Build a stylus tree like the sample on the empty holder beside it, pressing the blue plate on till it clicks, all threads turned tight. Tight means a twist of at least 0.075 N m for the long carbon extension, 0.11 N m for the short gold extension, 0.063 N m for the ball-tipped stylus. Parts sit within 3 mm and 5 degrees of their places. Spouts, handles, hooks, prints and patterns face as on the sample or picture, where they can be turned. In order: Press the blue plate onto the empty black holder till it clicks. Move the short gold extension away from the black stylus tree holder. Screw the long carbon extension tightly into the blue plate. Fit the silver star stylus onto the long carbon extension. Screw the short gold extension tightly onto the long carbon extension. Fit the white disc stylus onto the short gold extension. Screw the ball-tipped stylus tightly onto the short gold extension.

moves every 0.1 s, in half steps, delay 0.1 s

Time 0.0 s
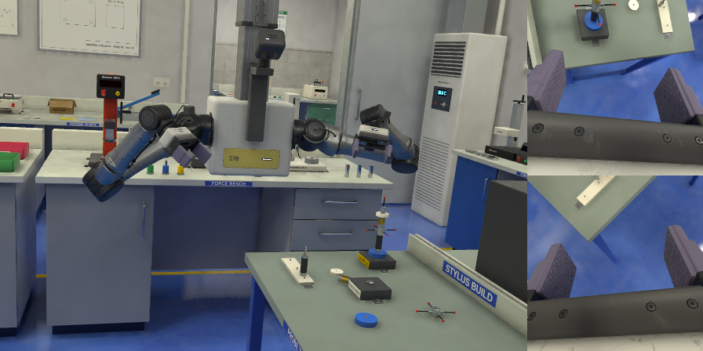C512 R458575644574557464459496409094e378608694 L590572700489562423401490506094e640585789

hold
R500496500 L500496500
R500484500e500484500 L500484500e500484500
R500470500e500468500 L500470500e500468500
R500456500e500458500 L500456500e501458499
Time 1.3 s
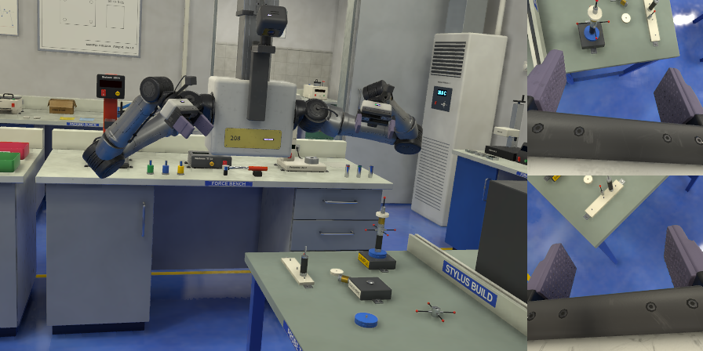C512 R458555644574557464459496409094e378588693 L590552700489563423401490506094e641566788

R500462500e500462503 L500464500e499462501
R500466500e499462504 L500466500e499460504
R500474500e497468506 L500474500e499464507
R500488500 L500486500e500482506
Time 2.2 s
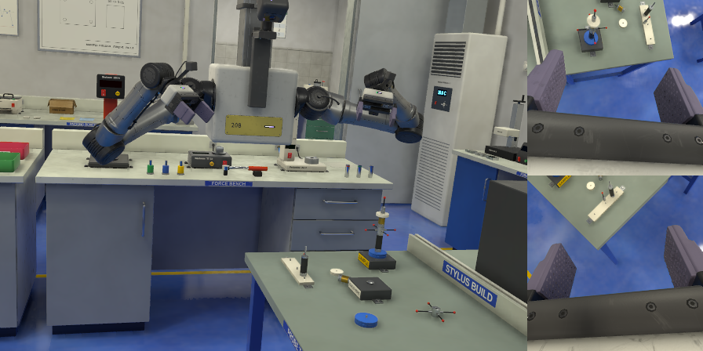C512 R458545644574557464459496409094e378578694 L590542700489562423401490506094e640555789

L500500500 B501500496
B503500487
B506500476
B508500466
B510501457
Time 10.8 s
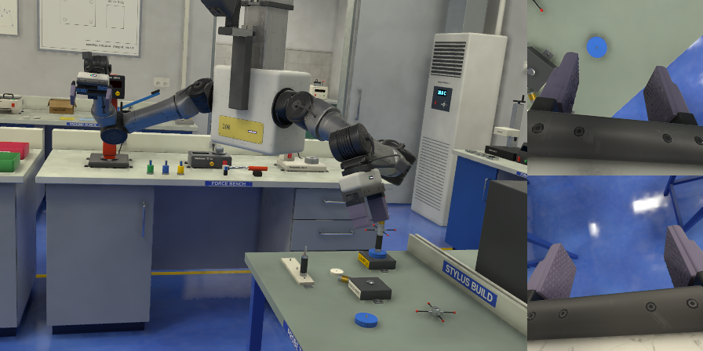C512 R366545694513557419402496482094e361578788 L564584549533590472435500424069e589563630

Le516452499
Le516454501
Le511458500
Le510462501
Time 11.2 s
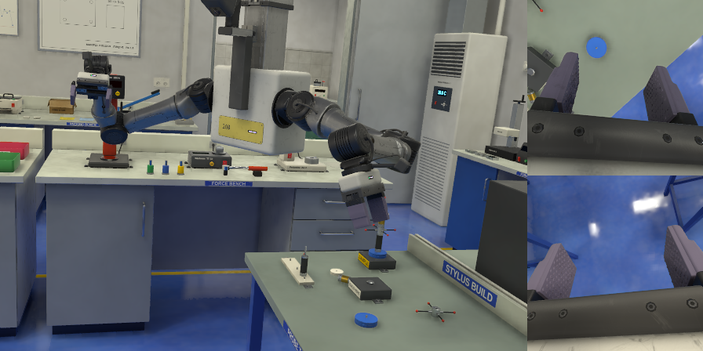C512 R366545694513557419402496482094e361578788 L564584549533590472435500424069e592556630

Le508468503
Le504472499
hold
Le504482501
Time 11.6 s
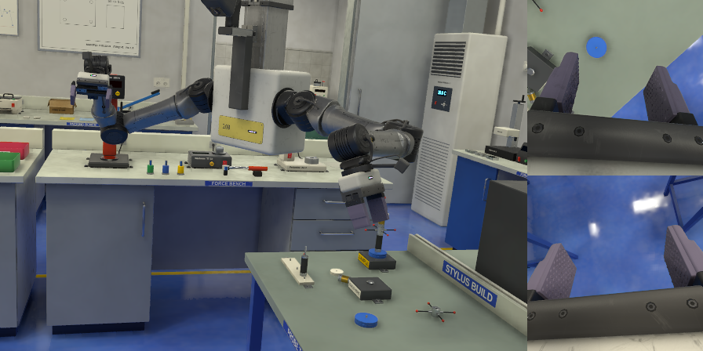C512 R366545694513557419402496482094e361578788 L564584549533590472435500424069e594549630

L500502500
Le504484501
hold
Le503486500
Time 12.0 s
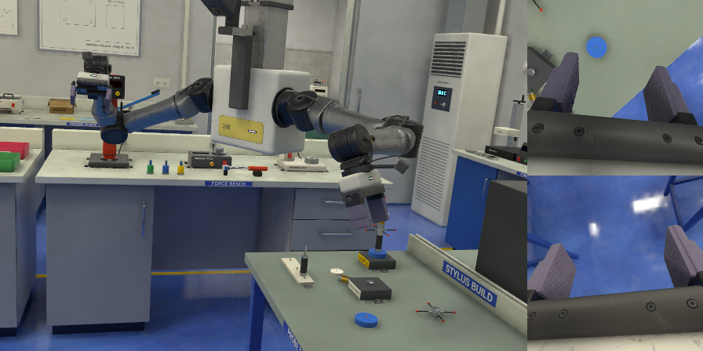C512 R366545694513557419402496482094e361577789 L564584549533590472435500424069e594546630

hold
Re500500500 Le501488501
hold
hold
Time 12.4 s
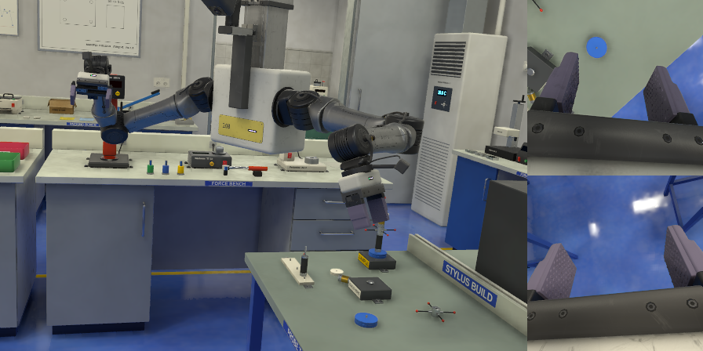C512 R366545694513557419402496482094e361577789 L564584549533590472435500424069e594543630

Re499500499 Le500490500
hold
hold
L501500501
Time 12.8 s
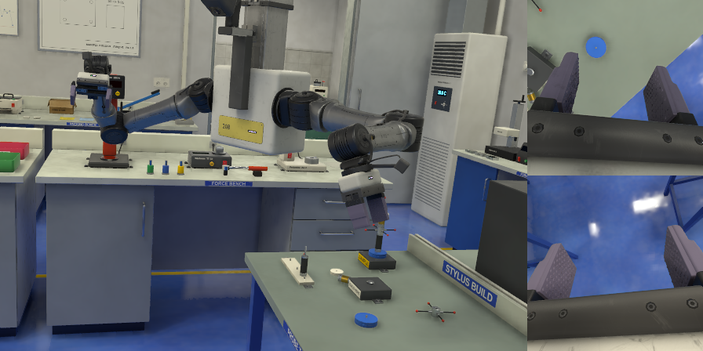C512 R366545694513557419402496482094e361577789 L564584549533590472435500424069e594542630

hold
hold
L503506503500502500500
L507516504499504499500
L513540507497508497500
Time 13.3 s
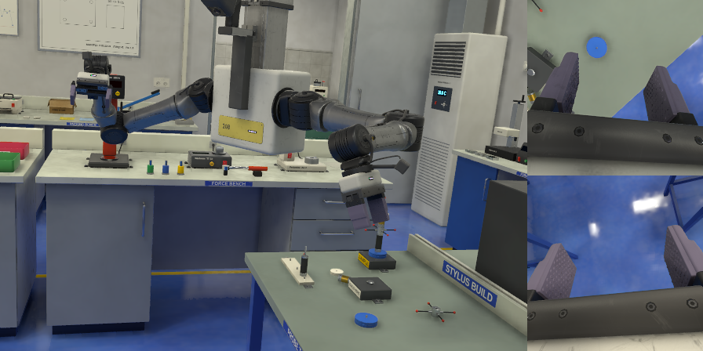C512 R366545694513557419402496482094e361577789 L564585549532590472434500425069e594542630

L514562508497514497500
L514582511496518496500
L516590510494518494500
L513594507494520494500
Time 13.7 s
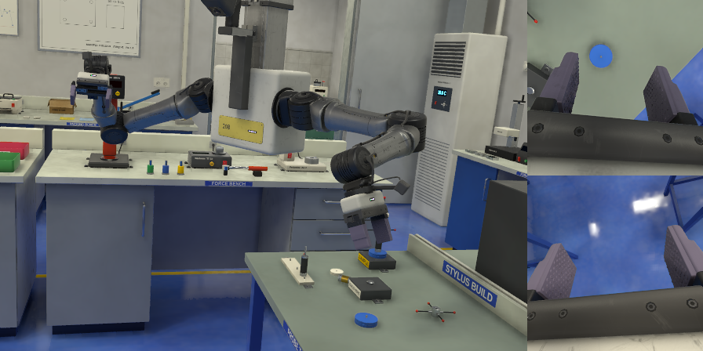C512 R366545694513557419402496482094e361577789 L567596551532589467428500430069e597542633

L510594507496520496500
L508596506494520497500
L506594503494520497500
L503590503494518497500
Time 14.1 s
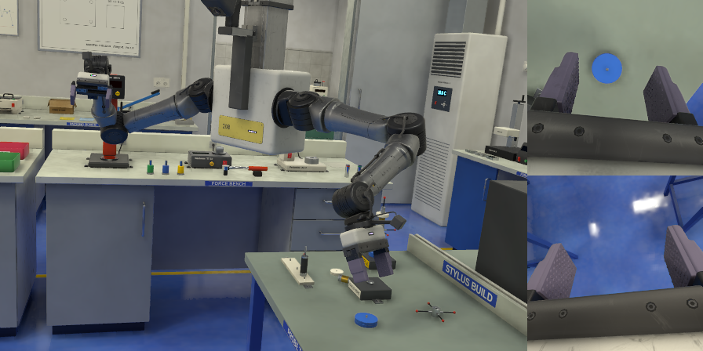C512 R366545694513557419402496482094e361577789 L570619552529586458418500443069e598544633

L501580501494516497500
L500556500497512497500
L500532500499506499500
L501512499
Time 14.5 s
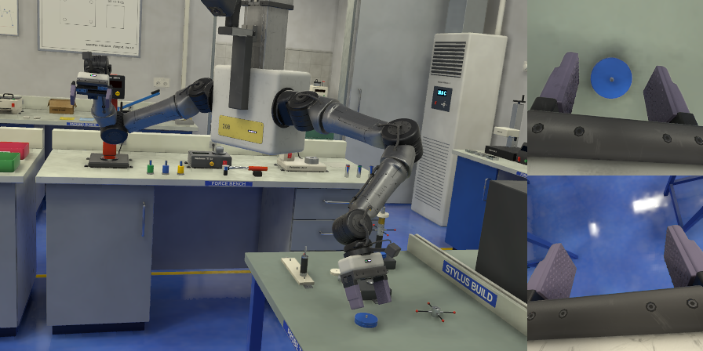C512 R366545694513557419402496482094e361577789 L570633553526584453413500451069e595549631

hold
L500498500500502500500
hold
L500500500
